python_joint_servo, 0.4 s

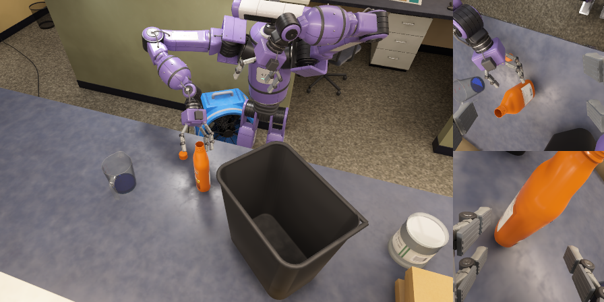R joints 80 86 -81 129 35 -36 45, 566 -163 136, 73 35 -59, 61 -72 33, 100. L joints 144 71 -101 105 -37 71 -95, 422 22 419, 6 -42 -90, -46 79 -40, 128. Torso joints 545. Camera 1402 259 1124, -64 -22 -73, -32 95 0
right.servo_j([1.389, 1.496, -1.420, 2.247, 0.604, -0.636, 0.787])
right.gripper.move(0.100)
left.servo_j([2.515, 1.248, -1.759, 1.829, -0.649, 1.244, -1.659])
left.gripper.move(0.128)
torso.move(0.545)

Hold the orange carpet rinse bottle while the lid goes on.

right.servo_j([1.681, 1.491, -1.651, 2.154, 1.149, -0.700, -0.027])
right.gripper.move(0.068)
left.servo_j([2.309, 1.317, -1.846, 1.930, -0.607, 0.827, -1.549])
